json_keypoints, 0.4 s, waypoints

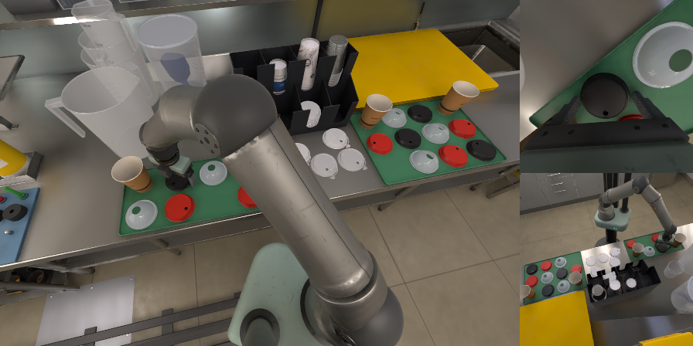R 235 554 23, 0 8 -100, -1 -100 -8, 98. Base. Head 20 60. Camera -5 173 672, 47 17 -87, 35 -94 0
{"arm": {"points": [234.4, 544.2, 142.9, 235.1, 612.3, 27.9, 233.9, 495.1, 18.6]}, "base": [0.0, 0.0, 0.000], "head": [0.355, 1.052]}

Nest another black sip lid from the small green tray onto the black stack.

{"arm": {"points": [234.2, 544.1, 143.0, 234.9, 605.3, 27.5, 233.8, 502.1, 19.3]}, "base": [0.1, 0.0, 0.000]}
